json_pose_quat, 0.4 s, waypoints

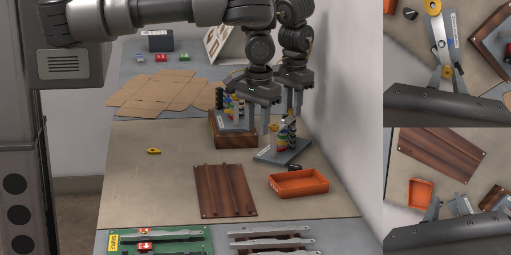R 502 -125 136, 0 0 -100, -64 77 0, 36. L 630 56 114, 0 0 -100, -51 86 0, 25. Base. Camera 264 -1599 730, 5 93 -37, 100 -6 -2
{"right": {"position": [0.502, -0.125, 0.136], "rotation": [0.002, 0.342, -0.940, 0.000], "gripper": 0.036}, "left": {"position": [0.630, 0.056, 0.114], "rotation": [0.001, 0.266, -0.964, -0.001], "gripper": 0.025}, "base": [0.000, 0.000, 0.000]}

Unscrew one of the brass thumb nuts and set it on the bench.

{"right": {"position": [0.502, -0.124, 0.136]}, "left": {"gripper": 0.040}}
